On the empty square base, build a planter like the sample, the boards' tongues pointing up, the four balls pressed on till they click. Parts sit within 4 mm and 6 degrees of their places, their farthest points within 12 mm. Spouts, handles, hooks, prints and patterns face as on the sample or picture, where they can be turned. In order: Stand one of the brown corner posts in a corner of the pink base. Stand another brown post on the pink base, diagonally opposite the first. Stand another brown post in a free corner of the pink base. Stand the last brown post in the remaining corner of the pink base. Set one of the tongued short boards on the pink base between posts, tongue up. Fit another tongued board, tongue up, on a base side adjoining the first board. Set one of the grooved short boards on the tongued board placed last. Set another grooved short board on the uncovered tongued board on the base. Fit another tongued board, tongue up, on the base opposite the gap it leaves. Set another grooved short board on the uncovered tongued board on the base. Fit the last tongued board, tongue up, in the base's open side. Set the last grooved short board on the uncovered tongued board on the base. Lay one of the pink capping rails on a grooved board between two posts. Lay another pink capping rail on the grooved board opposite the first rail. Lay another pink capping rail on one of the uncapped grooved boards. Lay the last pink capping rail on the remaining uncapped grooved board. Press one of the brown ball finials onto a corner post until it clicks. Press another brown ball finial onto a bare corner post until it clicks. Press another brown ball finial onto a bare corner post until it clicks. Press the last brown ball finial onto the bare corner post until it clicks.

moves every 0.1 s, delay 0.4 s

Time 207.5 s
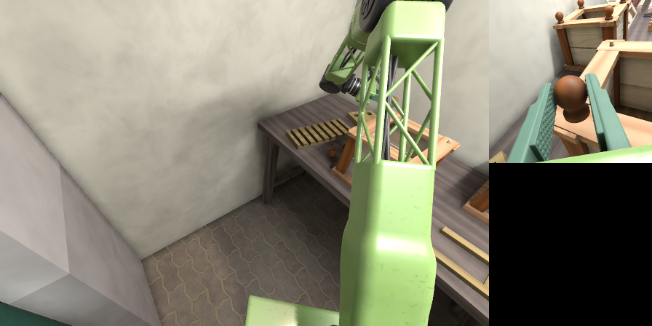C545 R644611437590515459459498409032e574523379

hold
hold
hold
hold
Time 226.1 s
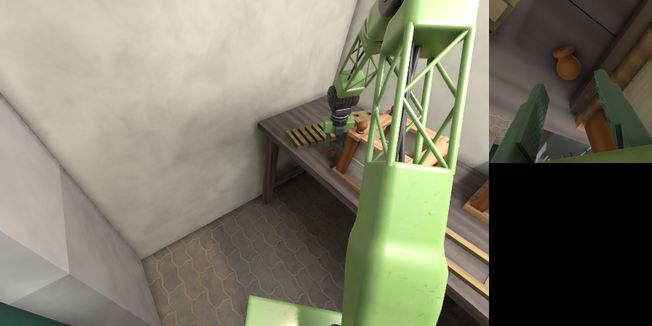C545 R600668438515599499598485486051e577514370

R500505500
R501511499
R503520499
R504525499
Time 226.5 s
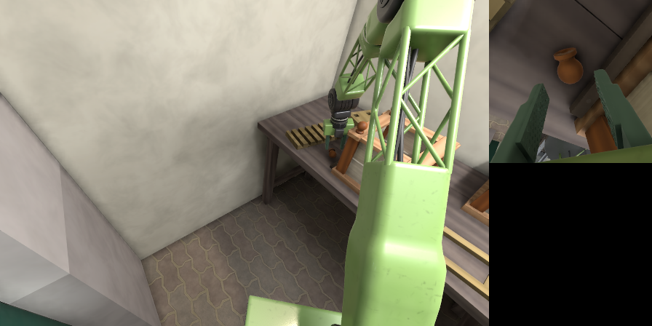C545 R600671438514599498598486487051e578515372

R503523500
R501515500
R500506499
R500502500
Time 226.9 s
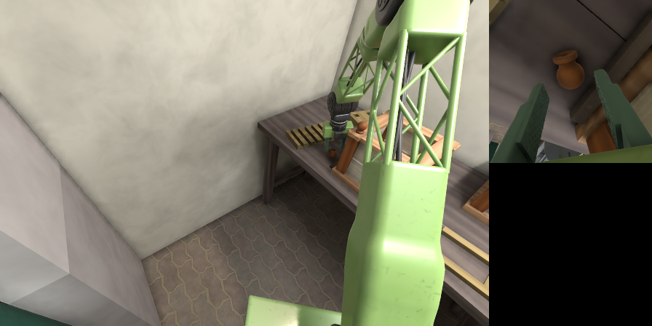C545 R600675438514599498598486487051e579518374

hold
R500500500500500500468
hold
hold
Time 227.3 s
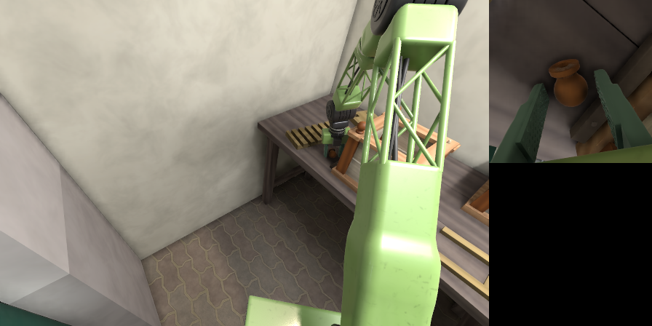C545 R601682438514599498598486487051e580522378

hold
hold
hold
hold
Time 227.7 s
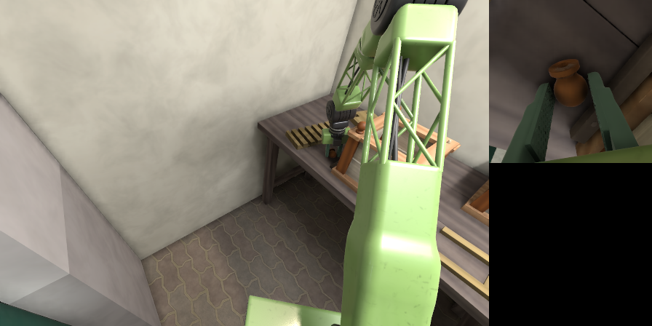C545 R601682438514599498598486487033e580522378

hold
R500493500
R500485500
R499473499499502501500
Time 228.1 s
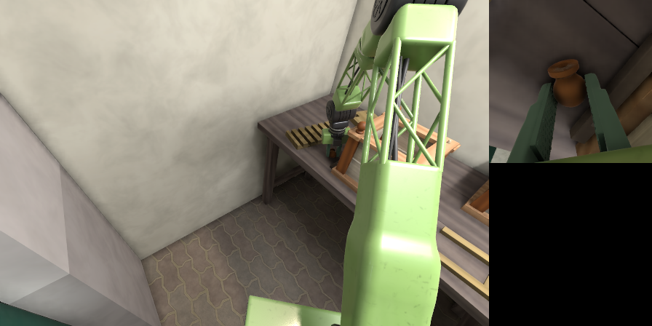C545 R601682438514599498598486487031e580522378

R498464497497505502500
R496454495496510503500
R494448493494513505500
R492445492494514508500
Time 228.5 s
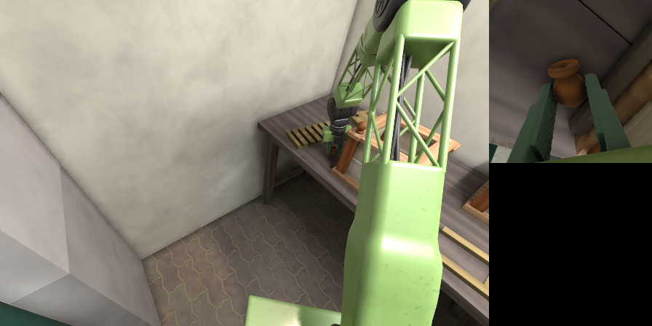C545 R601678438514599498598486487031e580520376

R491445492495515509500
R491445493495514511500
R490445493495513513500
R489445494496512515500
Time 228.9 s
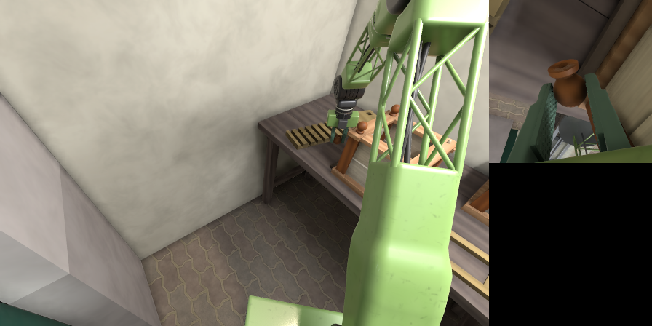C545 R599657435507599490596490473031e578511367

R489446494497510516500
R490450494497508516500
R491456495498506515500
R493469497499504512500
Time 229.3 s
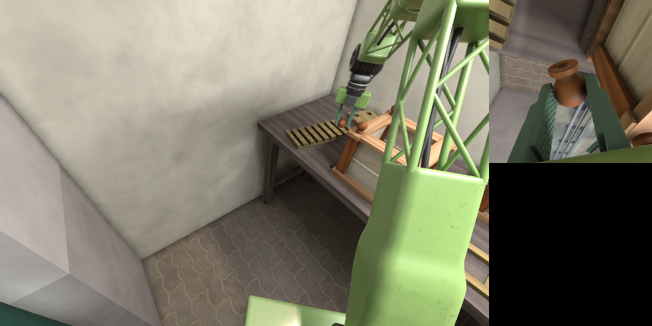C545 R595634432488598484589503454031e580501355

R496481498499502508500
R498492500499501504500
hold
hold
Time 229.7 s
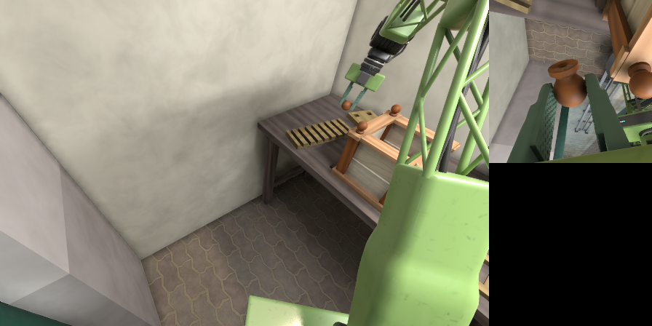C545 R590613430465592483581520444031e583496346

hold
hold
B500501499
B500501492
B499501480
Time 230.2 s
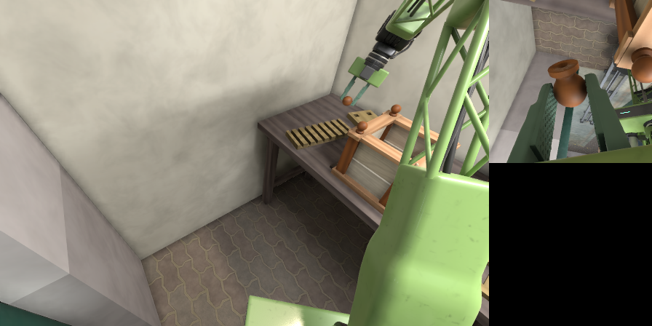C545 R590610430460590483579524443031e584495345

B499501466
B498502453
B498502442
B497503433
B497503428
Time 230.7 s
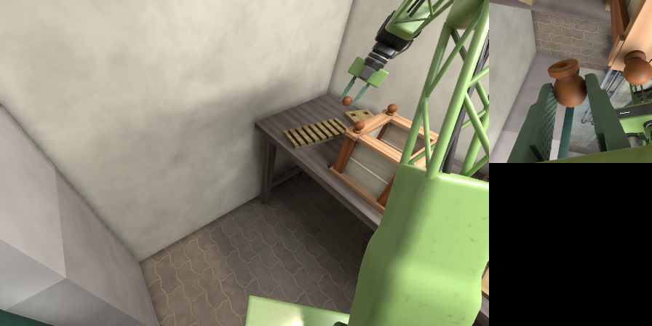C545 R590610430460590483579524443031e584495345

B497502426
B497502428
B497502432
B496501439
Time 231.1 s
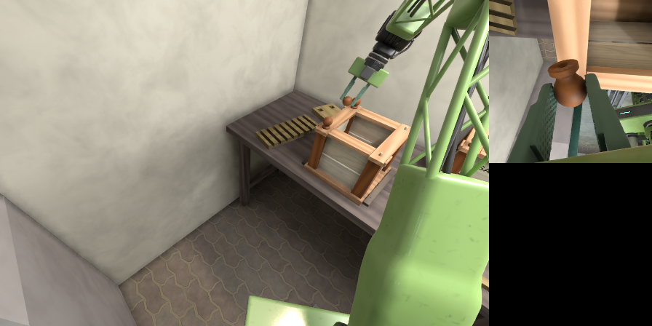C545 R590610430460590483579524443031e584495345

B497501448
B498501459
B499500473
B500500488
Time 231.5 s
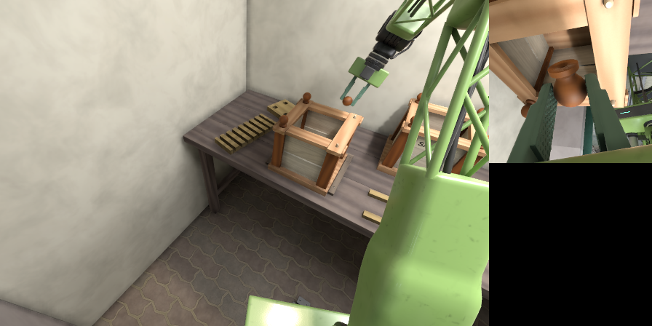C545 R590610430460590483579524443031e585495345

hold
hold
hold
hold
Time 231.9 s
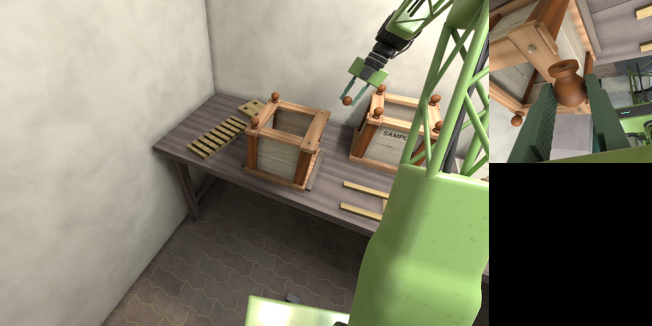C545 R590610430460590483579524443031e584495345

R496500497499503503500
R492500493497505506500
R488500490496508509500
R484500488495510511500
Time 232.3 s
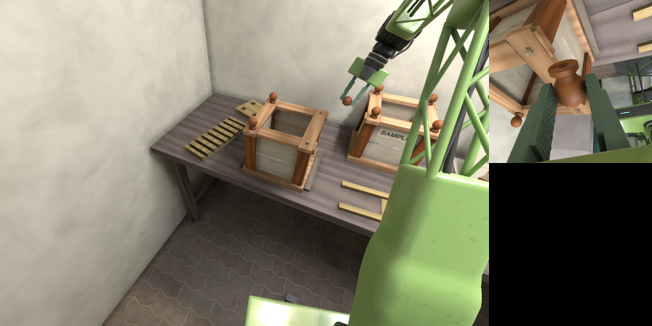C545 R590610430460590483579524443031e584495345

R482499486495512512500
R482499486495512513500
R482499486494512514500
R482499487494512514500
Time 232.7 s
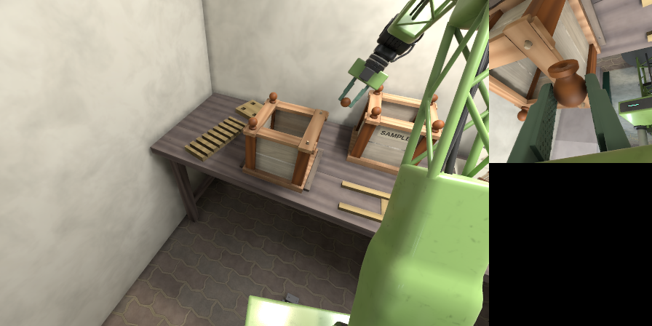C545 R586610427452586483572528437031e585495344

R482499487494512513500
R483499486494513513500
R483500487494513514500
R484499487495512514500
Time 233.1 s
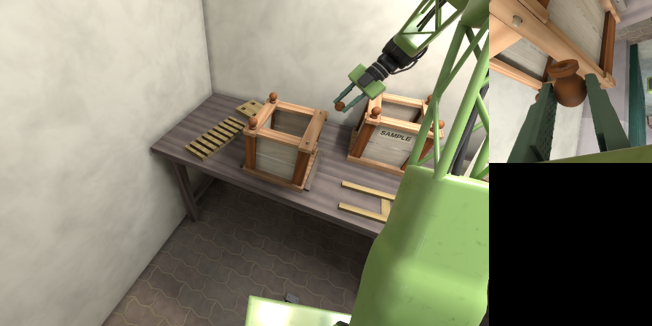C545 R579609421434574486554534423031e588494342

R484499488495512513500
R484499488494512513500
R484500488494512513500
R485500488494512513500
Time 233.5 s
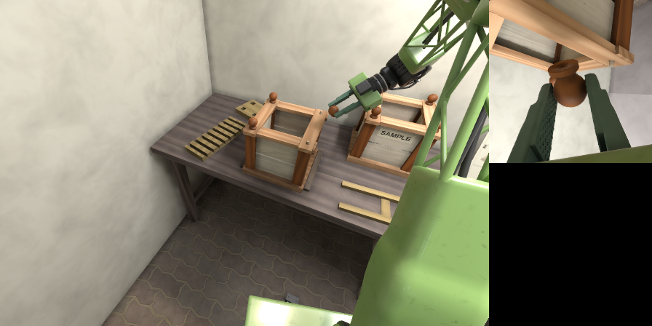C545 R571609415419558495531535412031e590493340

R485499488494512513500
R485500488494512514500
R485501488495512514500
R486501488495512513500
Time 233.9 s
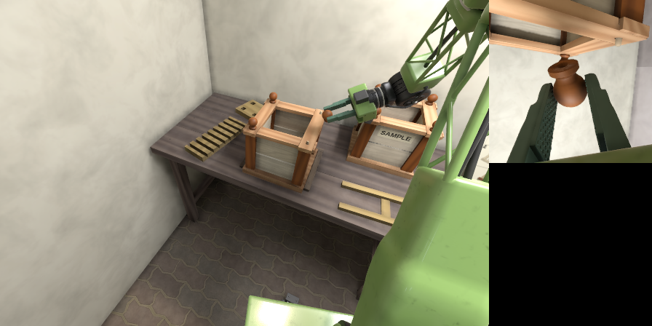C545 R564609410409542506508531405031e592493339

R486501489494512513500
R487502489494512513500
R487504489494512513500
R488505489495512512500
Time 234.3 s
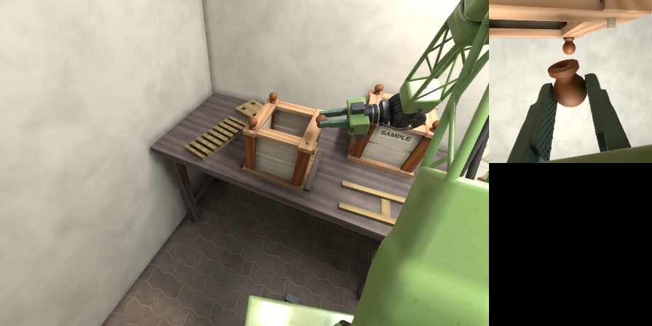C545 R557609405405524521484522404031e594494339

R491508492496509510500
R494509494497505506500
R497505497499502503500
hold
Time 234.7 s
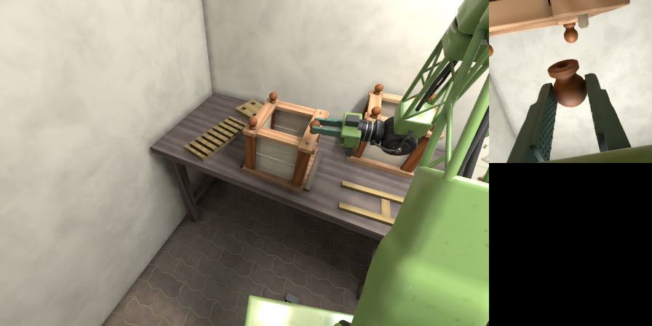C545 R552610400407508537464508407031e595495342

hold
hold
R500504500
R500508500500501500500
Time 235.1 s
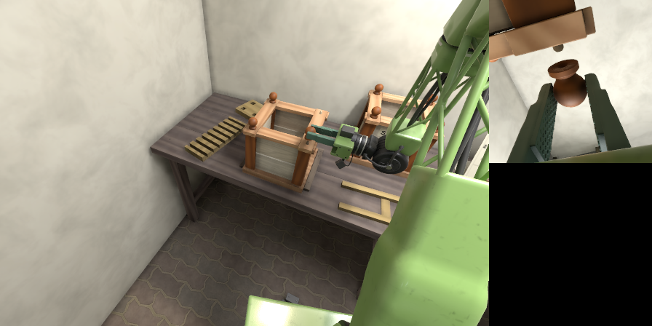C545 R549613397411501546454500411031e596499347

R500510501
R500509500
R500509500
R501508500
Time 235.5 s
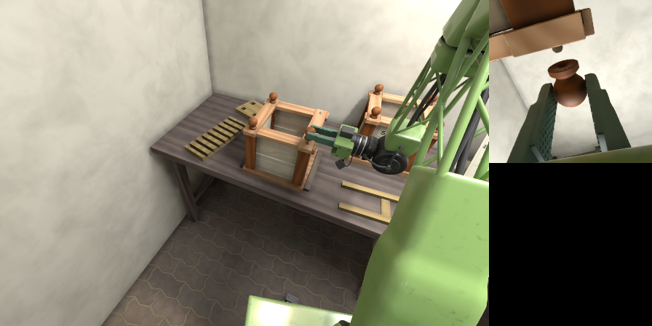C545 R549613397411501545455500411031e596500347

R500505500
hold
hold
R500503500
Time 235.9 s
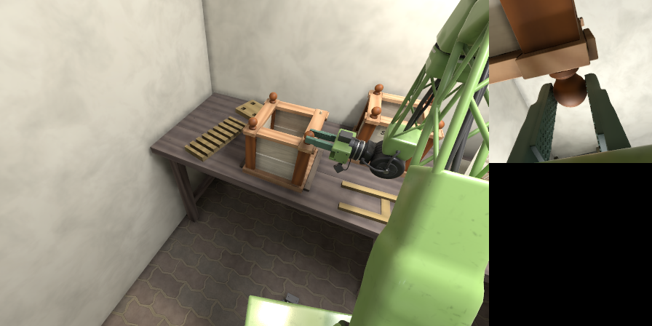C545 R549617397411500546454500411031e598503351

R500505500
R500507500
R500508501
R500508501
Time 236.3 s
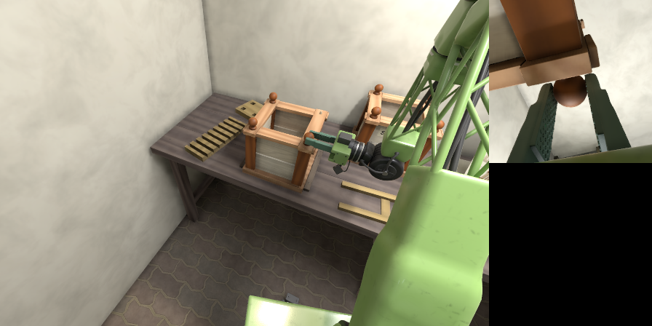C545 R549618397411500546454500411031e598504352

hold
hold
hold
R500504501
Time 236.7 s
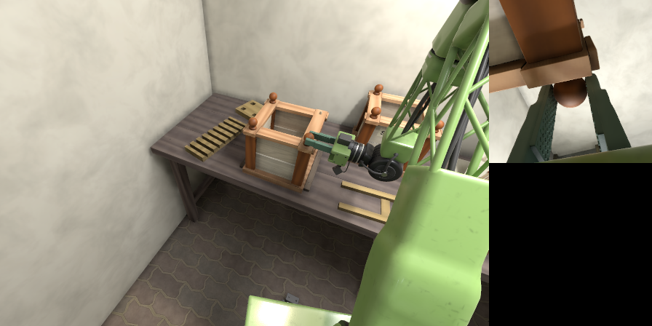C545 R549619397411498546454500411032e599505354

R500502501499500498520
R500501501
hold
hold
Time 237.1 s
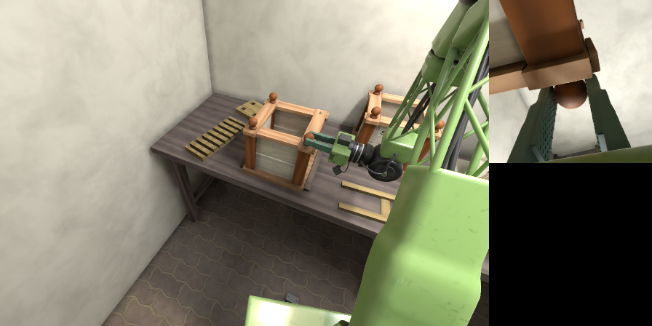C545 R549619397411498546454500411031e599505354

hold
hold
R506500497
R513499493
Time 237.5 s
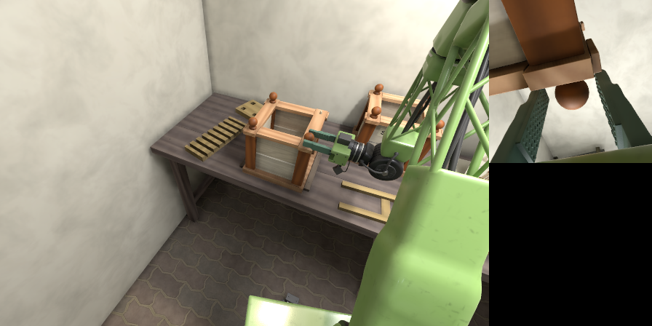C545 R549619397411500546454500411051e599505353

R520496489
R523492487
R518483492500500499500
R508476502499499498500
R500477518499496493500
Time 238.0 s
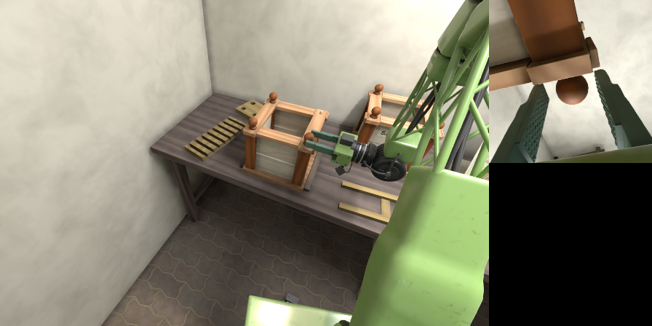C545 R552619396411500546454500411051e601504352

R500483533499493489500
R498488542498491486500
R499492545498491484500
R499495546498490484500
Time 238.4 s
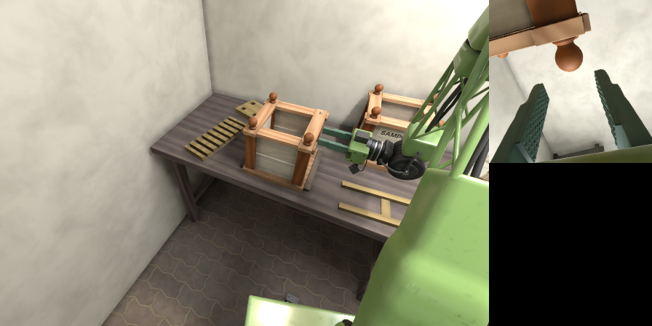C545 R559612393411502545455500411051e603498342

R500498547498490484500
R500499548498491483500
R500499547498491483500
R500500547498491484500
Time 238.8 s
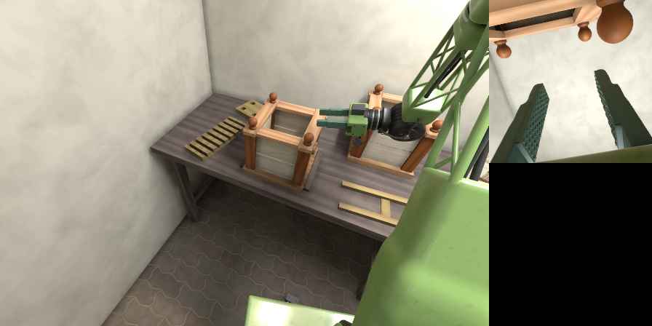C545 R558606409408521534467506406051e593492337

R501503548498490484500
R501506547499490484500
R502512547499491484500
R502518546498491484500
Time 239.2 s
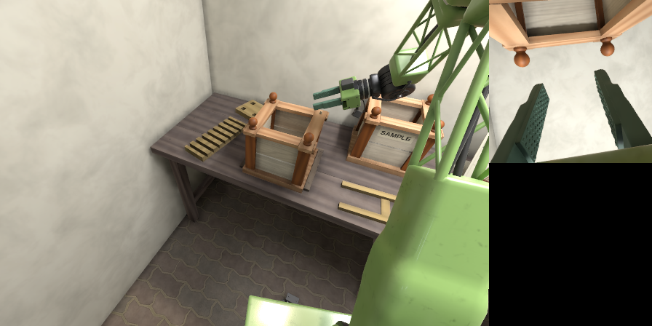C545 R558605430412544518484509402051e587494343

R503526545498491484500
R502536542499491485500
R502542537499492487500
R502548531499494490500
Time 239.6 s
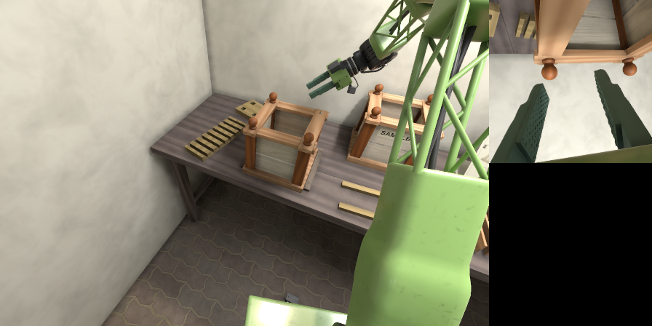C545 R559608450423564505501509400051e582502355

R502552525499495492500
R501554519499496493500
R501555514500497494500
R501555510500498496500
